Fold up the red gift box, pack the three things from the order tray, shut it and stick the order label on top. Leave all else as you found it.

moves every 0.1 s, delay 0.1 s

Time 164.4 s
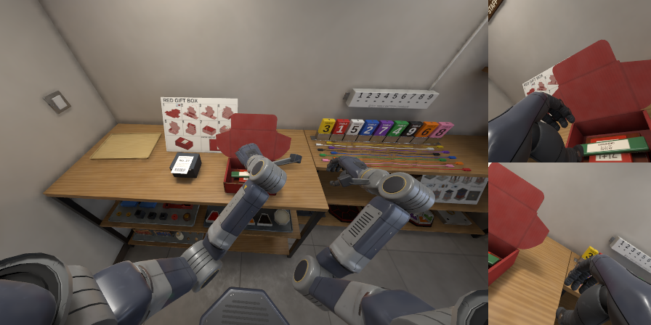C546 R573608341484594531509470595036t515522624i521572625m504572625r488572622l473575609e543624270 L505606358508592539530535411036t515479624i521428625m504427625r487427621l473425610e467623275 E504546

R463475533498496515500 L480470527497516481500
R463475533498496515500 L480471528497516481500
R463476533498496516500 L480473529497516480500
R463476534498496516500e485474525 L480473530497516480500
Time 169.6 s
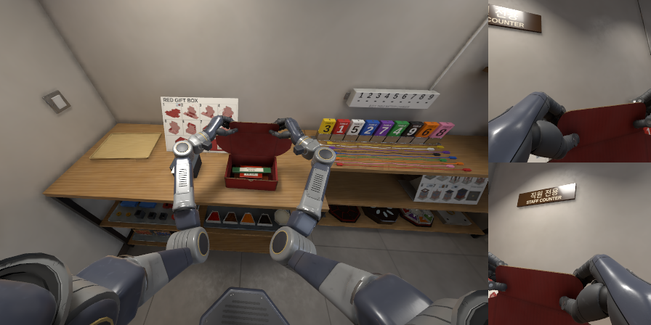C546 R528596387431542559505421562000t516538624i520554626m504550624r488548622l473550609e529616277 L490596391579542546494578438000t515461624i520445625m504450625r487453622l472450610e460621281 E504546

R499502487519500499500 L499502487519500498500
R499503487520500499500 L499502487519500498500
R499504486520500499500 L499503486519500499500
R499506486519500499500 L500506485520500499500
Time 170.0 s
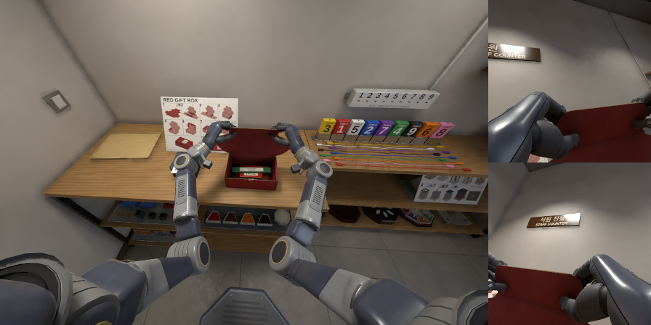C546 R528597382432525569503407537000t516538624i520554626m504550624r488548622l473550609e529619272 L490597386579526556497592462000t516461624i521445625m504450625r487453622l472450610e461624276 E504546

R499509486519499499500 L499509485520501498500
R500512487520499499500t499515494m500499499 L500512486519501498500
R500514490520500499500 L500514490519500499500
R500518500517500499500 L501518500517500499500
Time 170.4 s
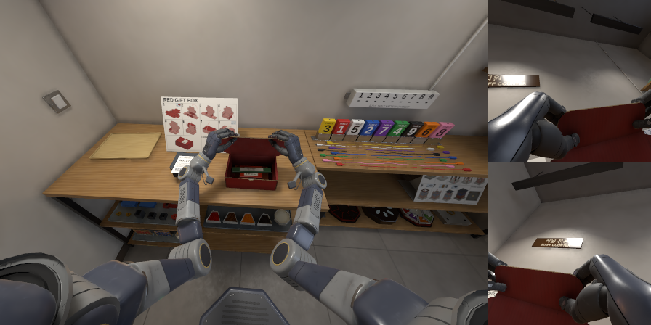C546 R527601378432507573501401510000t516539624i520554626m504550624r488548622l473550609e530620272 L489602381580506560499600490000t516460624i521445626m504450625r487453622l472450610e462624276 E504546

R501522509514500499500t499511496i500492497 L501521509514500499500t500488496i500508497m500504498
R501516509508499499500t500502500i500496499 L502517509508500500500t500497499i500503499m500503499
R501509505502499499500t500496501i500500499m500498499r501498499l500501500 L501510506t500503500i500499500m500502499r501502499l500499500
R500504502t500495501i499502500m500499499r501498498l500503500 L501505502t501504500i499497500m501501499r501502498l500497500
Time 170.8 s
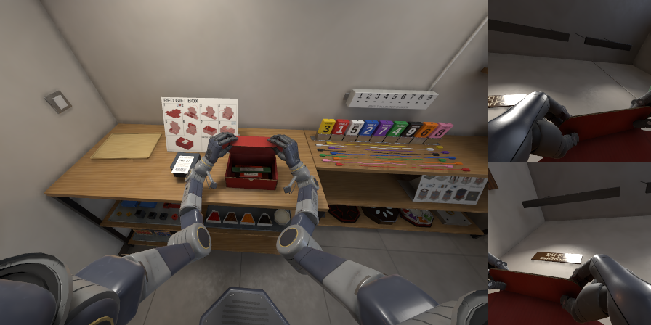C546 R528606381432496573500400495000t516539624i521555626m504554625r487554624l473550609e535616281 L489606384579495561501600506000t515461624i521445625m504446627r486447624l472450610e461619285 E504546

R499501500t500495500i499503500m500500499r501500499l500504500 L502502500t501504500i500496500m501500498r501502498l500496500
R499499499497499500500t500495500i500504500m500501499r500502499l500505500 L502500500496501501500t500505500i500495500m500499498r501501498l500495500
R501497497494499500500t500488500i500516500m500512499r500512499l499514500 L499497498494501501500t500511500i500489500m500489499r500483499l500485500
R511492487491499500500i501515499m500514499r500517497l500516500 L488493489490500501500t499511500i500489500m500488499r501485498l500482500
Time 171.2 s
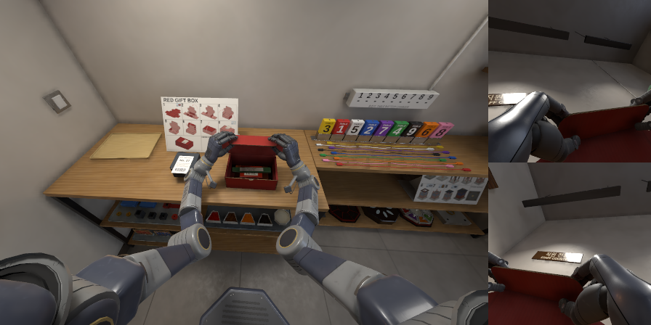C546 R528605380432499573500400499014t516532624i520563626m504560625r487558623l472557609e534617278 L489605383580499560501600502013t515467624i521438626m504441625r487443623l472443610e461620282 E504546

R522488477487500501500t499498501i501506499m500508500r500509498l500507500 L475489481486499502500t500502500i500498500m500491499r501490498l500494499
R525487473481504501500t499495500i500503499m500507501r500508499l500510500 L471487478481497502500t500506501i500494500m500491500r501493499l501492499
R523489477476507501500m500503501 L472489481477493502500t500505500i500495499m500495500r500496500l500494500
R521492484473510501500i500501500r500503501e500513469 L476493487473490503500i500494499
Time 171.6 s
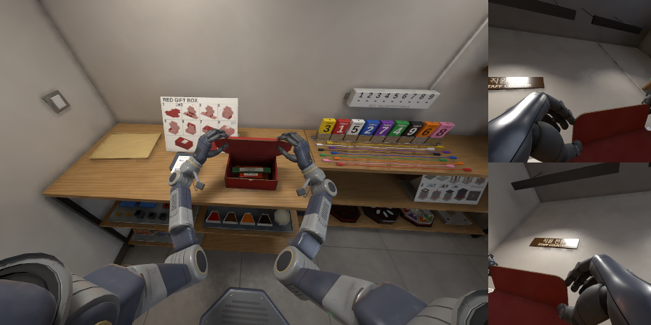C546 R539601370437523574503405531033t515523624i521572625m504571625r487572621l472573609e532625264 L476601375575522562498595469034t515476624i521427625m504428625r487428621l473428609e458628268 E504546

R520495489472512501500t500498500e501509476 L480495492472488504500i500499500
R519496491472513501500e502506485 L481496495472487504500i500502500m500501500
R518495493471513501500 L481495495471487504500
R518495496471513501500 L481495498471487503500i500502500
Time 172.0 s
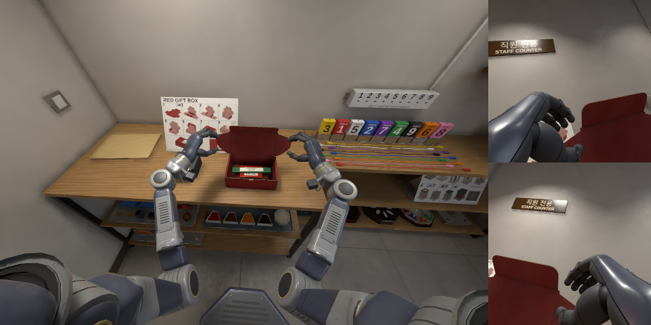C546 R546601366449550570511423563034t515522624i521572625m504571625r487572622l472574609e532628257 L469601373563550560500577436035t515478624i521428625m504429625r487428621l472426610e455631261 E504546

R518497501470512501500t500499500i500501500m500501500r500501500l500501500 L483497503470488503500t500501500i500500501m500499500r500499500l500499500e510489529
R515500514469509503500 L488500516469490501500i500499500
R511501527468507506500 L494501529468493499500
R508501536468506507500 L498502538467495498500
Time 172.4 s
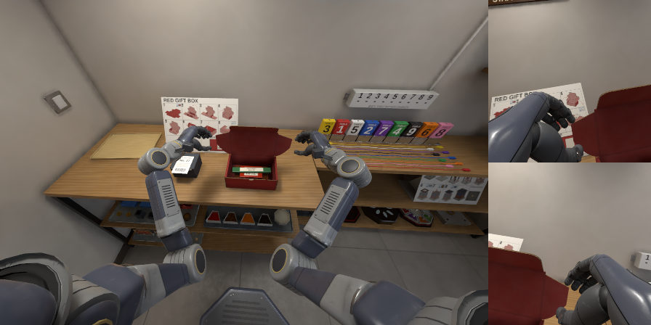C546 R553601372453575547525460588036t515522624i521572625m504572625r487573622l472575609e529617276 L463602379554574539510540409036t515479624i521428625m504428625r487427621l472426610e459623280 E504546

R506501539469505507500 L499501540468495498500
R506500537472504506500 L500500537471496498500
R506500533474504506500 L501499533473496498500
R504500522481503504500 L501499522481497499500
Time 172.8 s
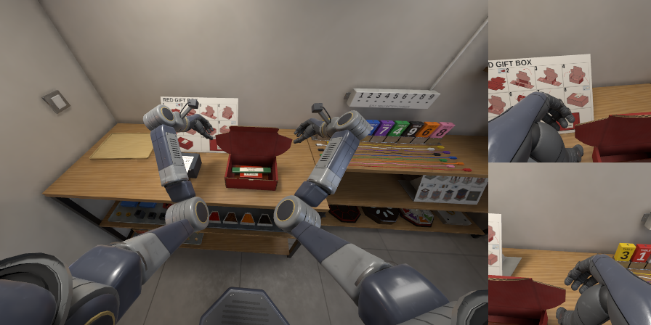C546 R556602388445583512534508594036t515521624i521573625m504572625r487573622l472575609e536595297 L463602395556583502517491402036t515479624i521427625m504428625r487427621l472426610e458601303 E504546

R501500508492501501500 L500499509492499500500
R499500500 L500500500
hold
hold
